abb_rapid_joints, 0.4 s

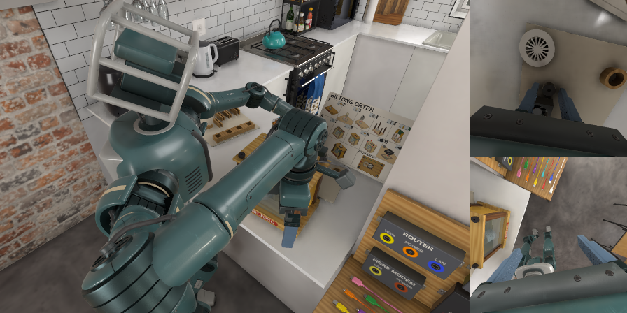R joints 150 46 -119 108 -48 96 -126, 357 -207 439, 0 0 -100, 0 -100 0, 110. L joints 76 49 -100 63 -89 68 -104, 533 405 32, 0 0 -100, 88 -47 0, 39. Torso joints 484. Base. Camera 291 -570 899, -8 76 -65, 100 10 0
T_ROB_R: MoveAbsJ [150.2,46.0,-118.5,108.5,-47.6,95.9,-125.8], vmax, fine, tool0;
T_ROB_R: g_MoveTo 110.0;
T_ROB_L: MoveAbsJ [76.1,49.4,-100.0,62.8,-88.8,67.7,-104.4], vmax, fine, tool0;
T_ROB_L: g_MoveTo 39.1;
Set_torso [484.0];
Set_base [0.0,0.0,0.0];

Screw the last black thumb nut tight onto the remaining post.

T_ROB_L: MoveAbsJ [75.2,48.9,-100.0,61.9,-88.8,66.9,-104.7], vmax, fine, tool0;
T_ROB_L: g_MoveTo 31.1;
Set_base [-0.2,0.1,0.0];
